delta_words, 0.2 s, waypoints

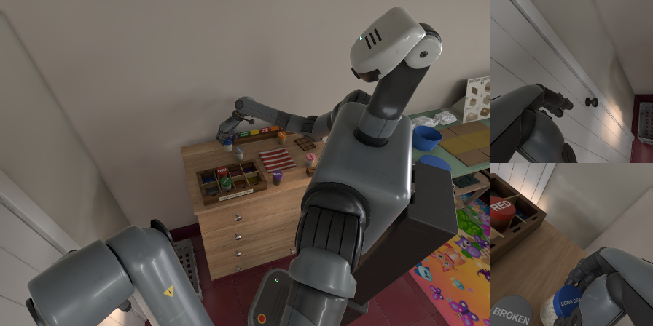R -70 836 966, 0 100 -1, -95 -1 -31, 41, tips 17 17 123, 26 74 125, 6 74 124, -13 40 64. L -245 463 140, 0 100 0, 89 0 -45, 96, tips 17 13 122, 29 -106 123, 6 -107 125, -18 -107 121. Base. Camera 920, 2 72 70, 100 -2 0

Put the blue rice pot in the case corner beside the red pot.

R left 4 up 45 near 13 ccw 3 close 15t501514498i499493499m500492498r500500498 L near 1 B500500500
